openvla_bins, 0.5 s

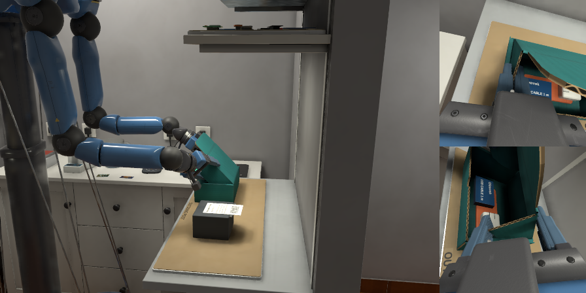R -39 84 1390, 51 20 83, 71 -65 -28, 67. L -24 42 1582, 81 58 4, -11 22 -97, 6. Base. Camera 562, 0 -97 -25

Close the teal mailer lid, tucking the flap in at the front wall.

128 128 128 128 128 128 165 126 126 128 129 129 128 49 128 128 128
